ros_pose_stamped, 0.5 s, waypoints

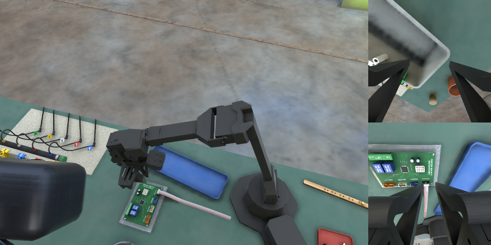R 211 -112 82, -9 -27 -96, 87 -49 6, 19. L 395 469 199, -1 -3 -100, -3 100 -3, 66. Camera -248 -122 879, 62 -17 -76, -27 -96 -1
right_pose: {position: {x: 0.2109, y: -0.1119, z: 0.0821}, orientation: {x: 0.855, y: 0.498, z: -0.109, w: 0.097}}
right_gripper: {position: 0.0194}
left_pose: {position: {x: 0.3952, y: 0.4694, z: 0.1991}, orientation: {x: 0.015, y: -1.000, z: 0.014, w: 0.007}}
left_gripper: {position: 0.0660}

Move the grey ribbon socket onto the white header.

right_pose: {position: {x: 0.1837, y: -0.1436, z: 0.0380}, orientation: {x: 0.873, y: 0.479, z: -0.083, w: 0.045}}
right_gripper: {position: 0.0196}
left_pose: {position: {x: 0.3953, y: 0.4694, z: 0.1993}, orientation: {x: 0.015, y: -1.000, z: 0.013, w: 0.006}}
